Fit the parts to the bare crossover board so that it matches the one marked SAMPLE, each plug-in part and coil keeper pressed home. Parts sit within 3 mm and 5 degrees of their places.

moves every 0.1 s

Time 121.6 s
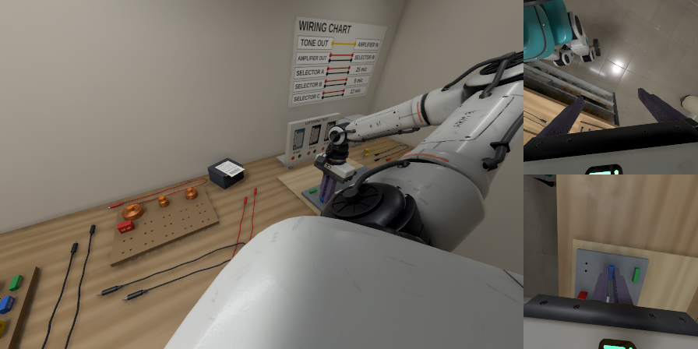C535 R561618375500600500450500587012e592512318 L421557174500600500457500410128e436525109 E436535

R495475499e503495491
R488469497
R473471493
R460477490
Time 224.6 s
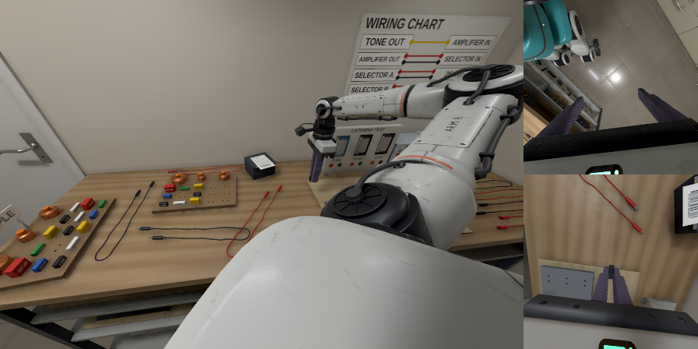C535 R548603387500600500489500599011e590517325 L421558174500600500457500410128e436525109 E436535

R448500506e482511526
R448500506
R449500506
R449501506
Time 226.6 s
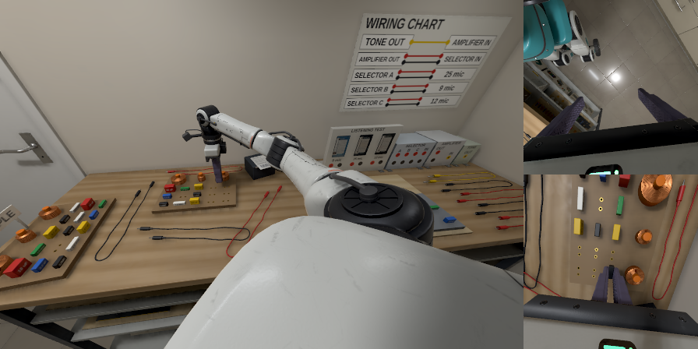C535 R456612397500600500488500599011e516557354 L421558174500600500457500410128e436525109 E436535

R500501500
hold
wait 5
R489504499
R478508497
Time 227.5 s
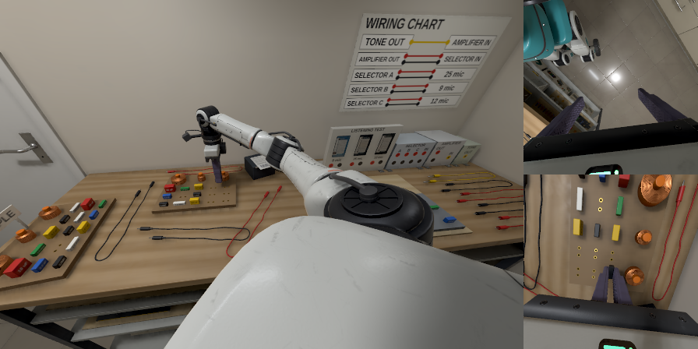C535 R454613397500600500488500599011e514557354 L421558174500600500457500410128e436525109 E436535

R480509497
R490508499
R497507500
R499506500
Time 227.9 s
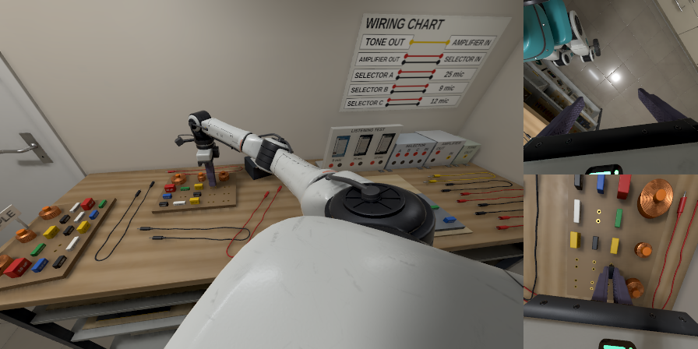C535 R448616396500600500488500599011e509558352 L421558174500600500457500410128e436525109 E436535

R499505500
R500505500
R500506500
R500506500
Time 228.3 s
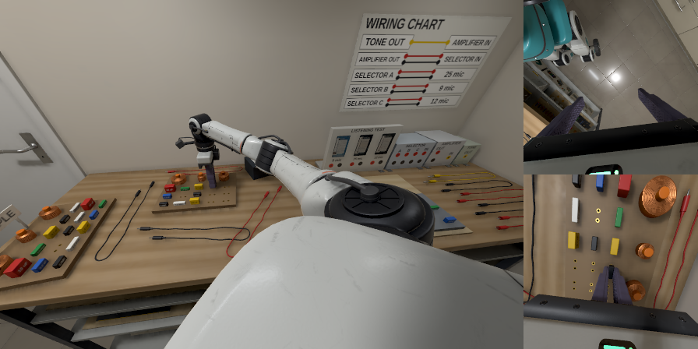C535 R448619396500600500488500599011e509559352 L421558174500600500457500410128e436525109 E436535

hold
hold
hold
R501505500
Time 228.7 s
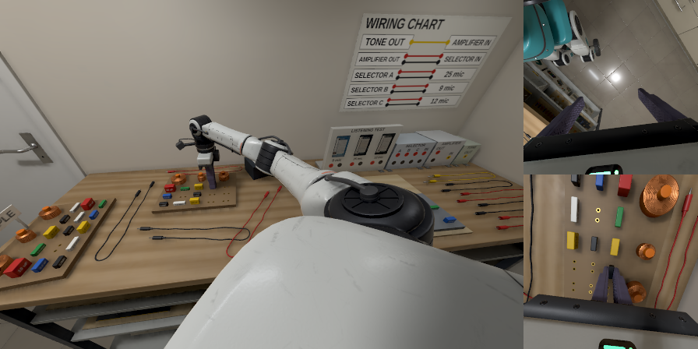C535 R448620396500600500488500599011e509559352 L421558174500600500457500410128e436525109 E436535

R501510500
R500514500
R500518500
R501519500
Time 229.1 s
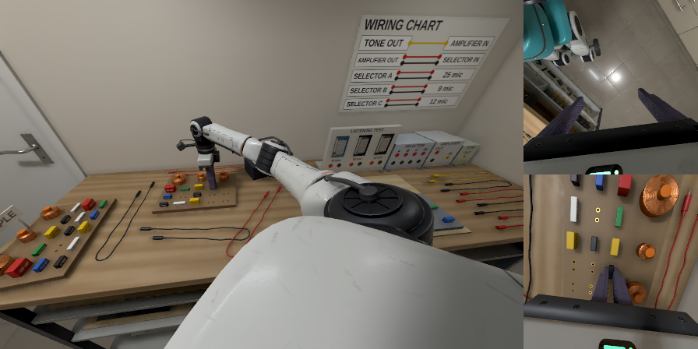C535 R448620397499600501488499599011e508560352 L421558174500600500457500410128e435525110 E436535

R501519500
hold
hold
R501509500
R501500500
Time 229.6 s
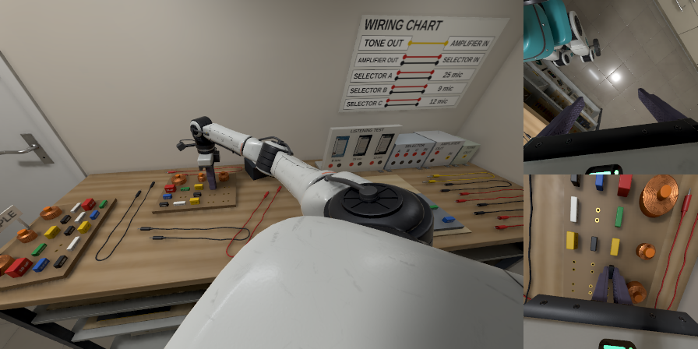C535 R448620396499600501488499599011e509559352 L421558174500600500457500410128e436525110 E436535

R501499500
hold
R500499500
hold
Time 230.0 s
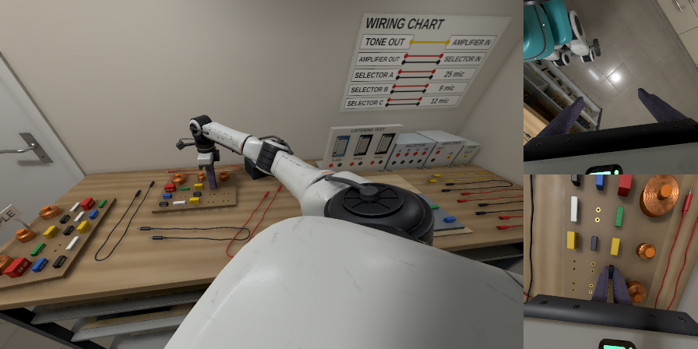C535 R448620396500600500488500599011e509559352 L421558174500600500457500410128e436525109 E436535

R500499500
R500493500
R501487500
R506488500
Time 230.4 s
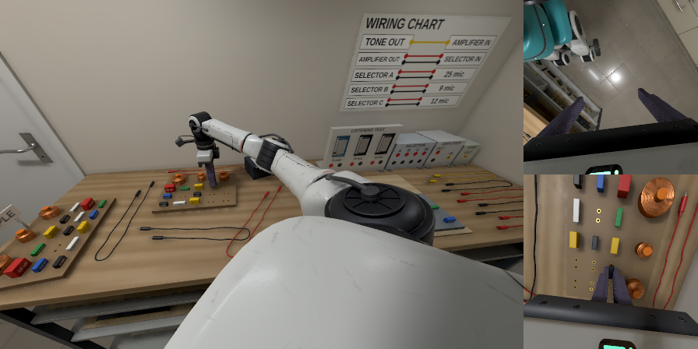C535 R449616396500600500488500599011e509558352 L421558174500600500457500410128e436525109 E436535

R510491501
R512495502
R512498501
R509500501
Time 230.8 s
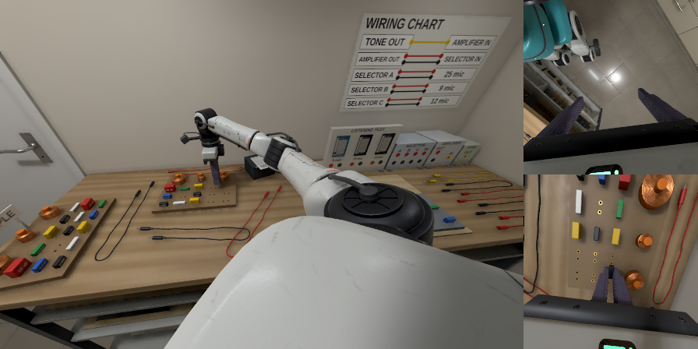C535 R454614396500600500488500599011e515557353 L421558174500600500457500410128e436525109 E436535

R505501501
hold
hold
hold
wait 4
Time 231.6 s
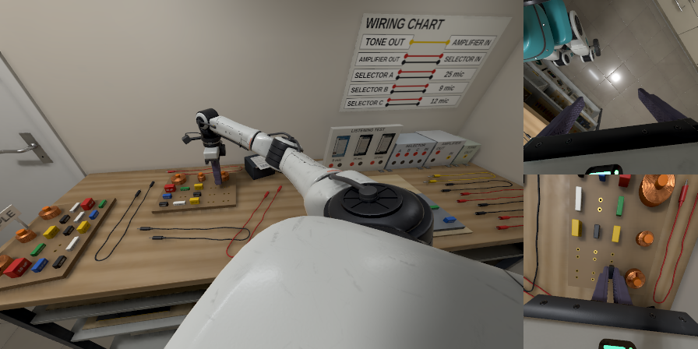C535 R455614397500600500488500599011e516558354 L421558174500600500457500410128e436525109 E436535

R490501498
R482503497
R484504498
R491504499
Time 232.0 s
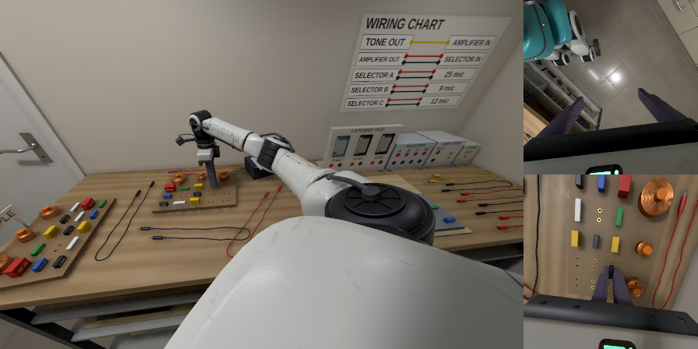C535 R449616396500600500488500599011e510557352 L421558174500600500457500410128e436525109 E436535

R497504500
R499504500
R500505500
R500506500
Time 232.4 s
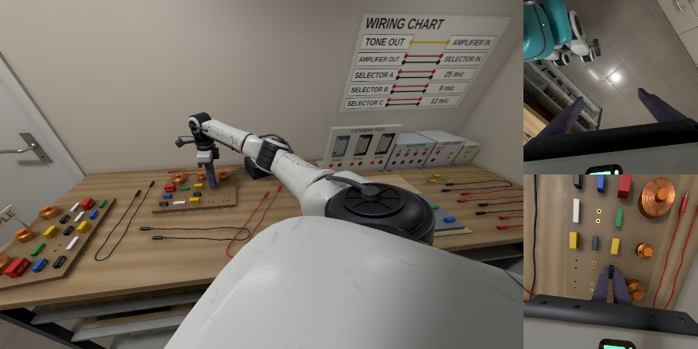C535 R448618396500600500488500599011e509558352 L421558174500600500457500410128e436525109 E436535

R500506500
R500506500
hold
hold
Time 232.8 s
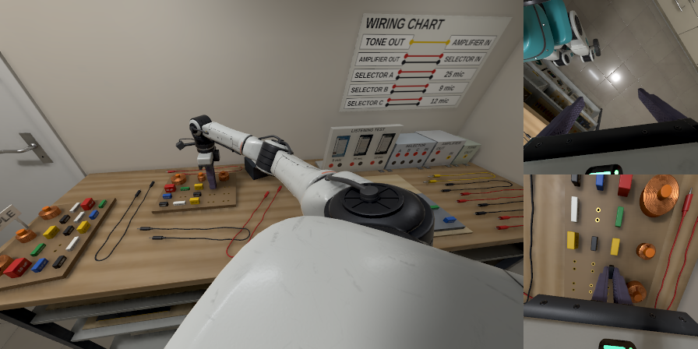C535 R448619396500600500488500599011e509559352 L421558174500600500457500410128e436525109 E436535

hold
R500506500
R500512500
R500517500
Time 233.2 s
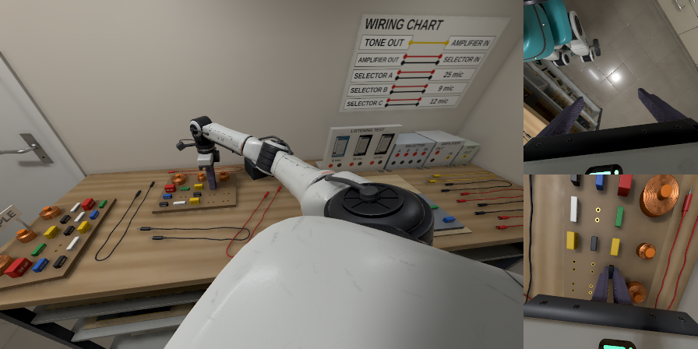C535 R448620396499600501488499599011e509559352 L421558174500600500457500410128e436525110 E436535

R500522500
R500523500
hold
hold
R501510500
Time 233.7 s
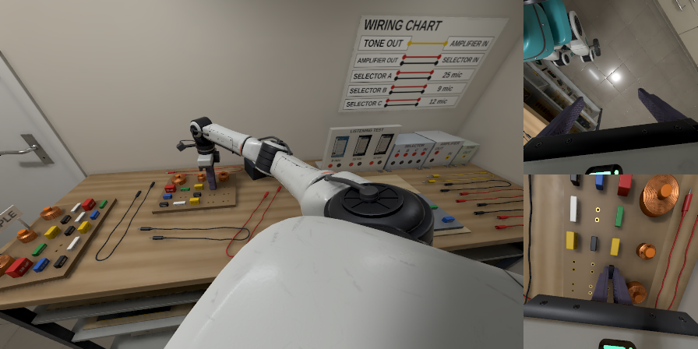C535 R448620397499600501488499599011e508559353 L421558174500600500457500410128e435525110 E436535

R500501500
R500498500
hold
hold
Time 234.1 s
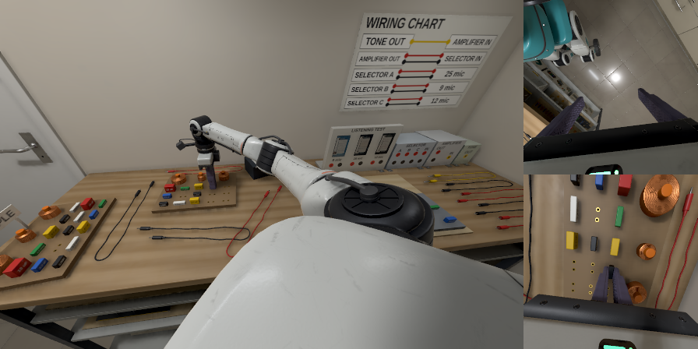C535 R448620396500600500488500599011e509559352 L421557174500600500457500410128e436525109 E436535

hold
R500498500500500500510
hold
hold
hold
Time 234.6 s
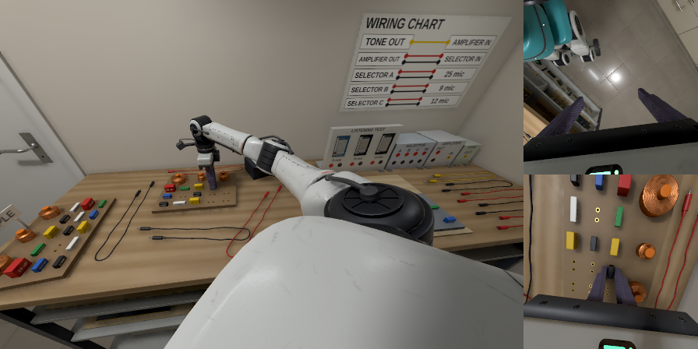C535 R448620396499600500488500599021e509559352 L421558174500600500457500410128e436525109 E436535

hold
hold
hold
R500494499
R501486499
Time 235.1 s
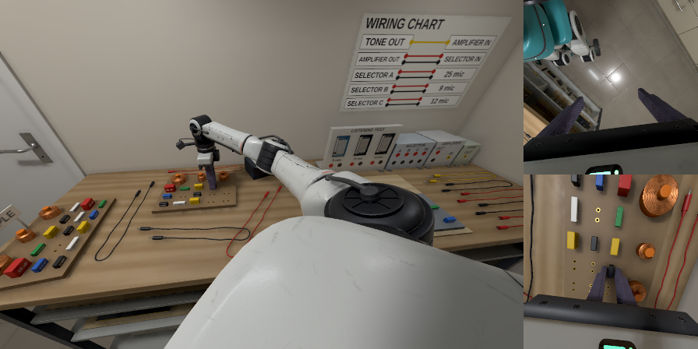C535 R448619396500600500488500599021e509558352 L421558174500600500457500410128e436525109 E436535

R507476500500499499500
R515471499500497500505
R530475498500495500500
R544483497500494500500
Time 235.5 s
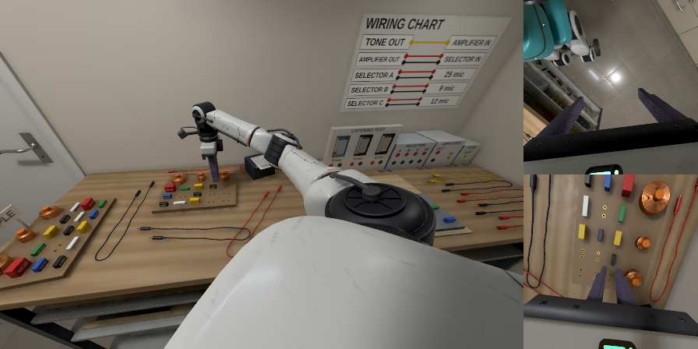C535 R456608395500600501484499599021e517555355 L421558174500600500457500410128e436525109 E436535

R551491496499493500500
R552497495499493500500
R552500495499493500500
R552500495499493499500
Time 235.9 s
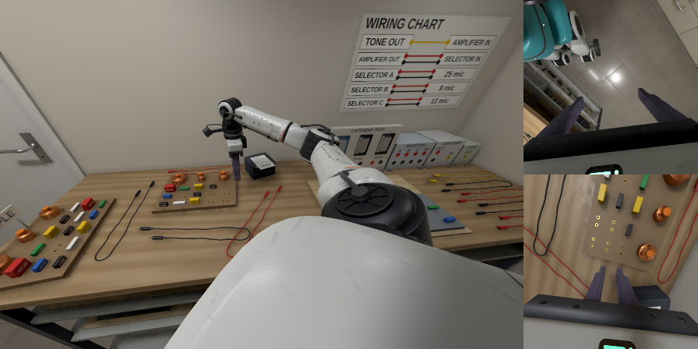C535 R478605394499600501474499596026e542552356 L421558174500600500457500410128e436525109 E436535

R550500496499493499500
R545500496499493500500
R535500497499495500500
R525500498499497500500
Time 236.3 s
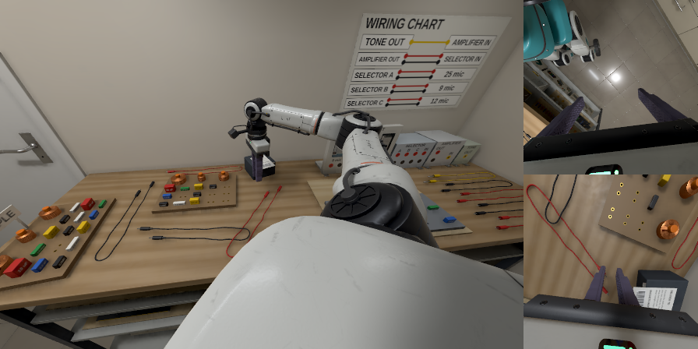C535 R497605392500600500464500593026e561541352 L421558174500600500457500410128e436525109 E436535

R513500499
hold
hold
hold
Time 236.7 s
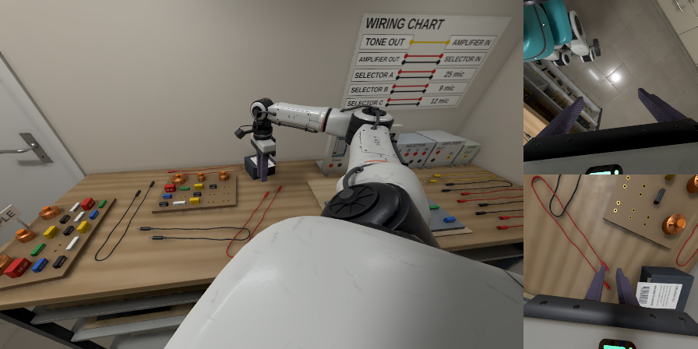C535 R501605392500600500463500593026e564539350 L421558174500600500457500410128e436525109 E436535

B500500499
B502500492
B506500479
R501501501 B510500464
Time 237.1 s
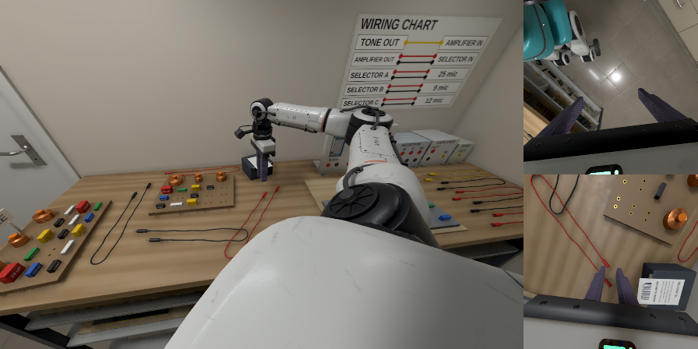C535 R501605392500600500463500593026e563539351 L421558174500600500457500410128e436525109 E436535

R501501501 L499500502 B514499452
B517499442
R501500500 B519499434
B519499429
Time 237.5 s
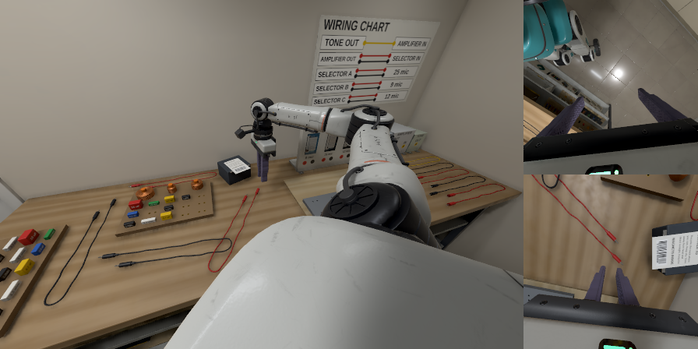C535 R501605392500600500463500593026e564538350 L421558174500600500457500410128e436525109 E436535

B519499429
B519499432
B518499438
B515499447
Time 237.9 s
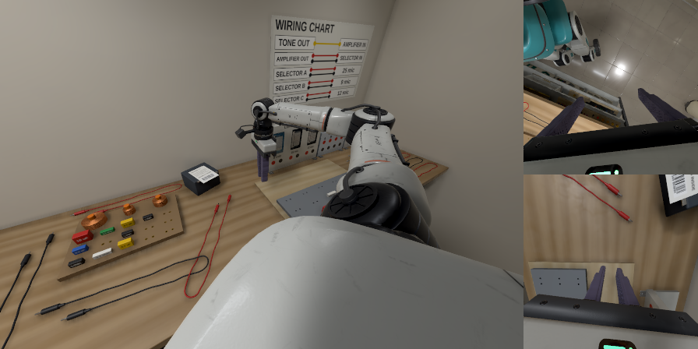C535 R501605392500600500463500593026e564538350 L421558174500600500457500410128e436525109 E436535

R500500500 B511499458
R500500500 B508499471
B504500486
R498500500 L500500499 B502500494
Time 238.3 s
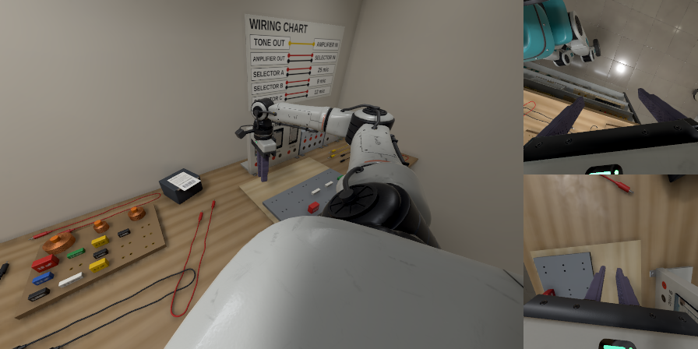C535 R501605392500600500463500593026e564538350 L421558174500600500457500410128e436525109 E436535

B502500491
B503500488
hold
hold
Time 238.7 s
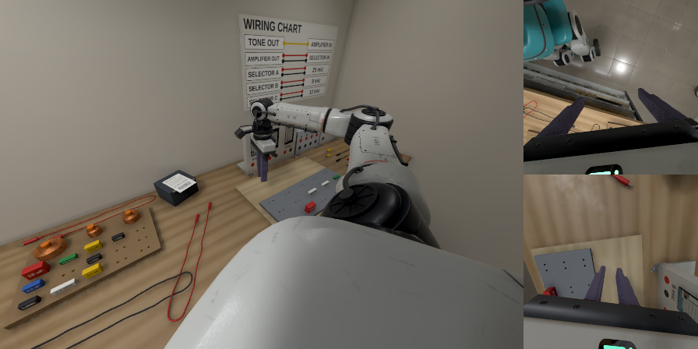C535 R501605392500600500463500593026e564539350 L421558174500600500457500410128e436525109 E436535

hold
hold
hold
R507500500500499500500
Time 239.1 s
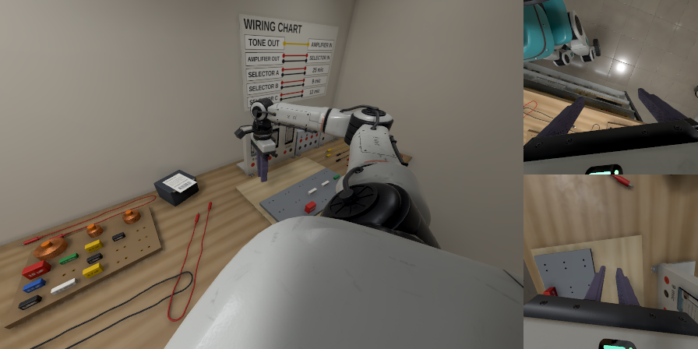C535 R501605392500600500463500593026e563539350 L421558174500600500457500410128e436525109 E436535

R515500499500498500500
R526500497500496500500
R535500496500495500500
R542499497500494500500
